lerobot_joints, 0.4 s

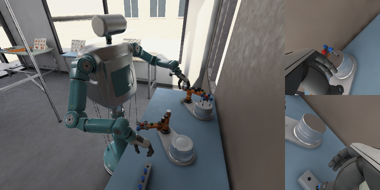R joints 16 36 -16 98 42 -64 -6, 480 -285 180, 0 1 -100, 92 40 0, 39, tips 15 20 124, 21 74 126, 4 74 125. L joints 11 57 -14 114 35 -71 42, 450 390 254, 0 0 -100, -98 -21 0, 31, tips 15 -24 124, 22 -70 126, 4 -70 125. Torso joints 460. Base. Camera 761 -677 852, -49 70 -53, 83 56 -3
{"right_j1.pos": 16.4, "right_j2.pos": 35.8, "right_j3.pos": -16.3, "right_j4.pos": 98.0, "right_j5.pos": 42.5, "right_j6.pos": -63.9, "right_j7.pos": -5.6, "right_grip.pos": 41, "right_thumb_x.pos": 15.1, "right_thumb_y.pos": 19.6, "right_thumb_z.pos": 124.4, "right_index_x.pos": 20.8, "right_index_y.pos": 74.1, "right_index_z.pos": 125.8, "right_middle_x.pos": 4.3, "right_middle_y.pos": 74.1, "right_middle_z.pos": 125.4, "left_j1.pos": 11.1, "left_j2.pos": 56.9, "left_j3.pos": -14.1, "left_j4.pos": 113.6, "left_j5.pos": 34.5, "left_j6.pos": -71.3, "left_j7.pos": 41.9, "left_grip.pos": 32, "left_thumb_x.pos": 14.8, "left_thumb_y.pos": -23.8, "left_thumb_z.pos": 123.9, "left_index_x.pos": 21.5, "left_index_y.pos": -69.7, "left_index_z.pos": 125.7, "left_middle_x.pos": 4.1, "left_middle_y.pos": -70.1, "left_middle_z.pos": 125.2, "t1.pos": 459.8, "forward.pos": 0.0, "left.pos": 0.0, "turn_left.pos": 0.0}

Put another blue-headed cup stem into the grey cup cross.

{"right_j1.pos": 18.8, "right_j2.pos": 30.9, "right_j3.pos": -17.0, "right_j4.pos": 81.8, "right_j5.pos": 37.7, "right_j6.pos": -53.7, "right_j7.pos": -6.9, "right_grip.pos": 41, "right_thumb_x.pos": 15.3, "right_thumb_y.pos": 19.6, "right_thumb_z.pos": 124.4, "right_index_x.pos": 20.8, "right_index_y.pos": 74.2, "right_index_z.pos": 125.8, "right_middle_x.pos": 4.5, "right_middle_y.pos": 74.2, "right_middle_z.pos": 125.3, "left_j1.pos": 11.0, "left_j2.pos": 57.0, "left_j3.pos": -14.1, "left_j4.pos": 113.6, "left_j5.pos": 34.6, "left_j6.pos": -71.2, "left_j7.pos": 41.9, "left_grip.pos": 33, "left_thumb_x.pos": 15.0, "left_thumb_y.pos": -23.5, "left_thumb_z.pos": 123.9, "left_index_x.pos": 21.5, "left_index_y.pos": -69.6, "left_index_z.pos": 125.8, "left_middle_x.pos": 4.1, "left_middle_y.pos": -70.2, "left_middle_z.pos": 125.2, "t1.pos": 459.8, "forward.pos": -0.2, "left.pos": 0.0, "turn_left.pos": 0.0}
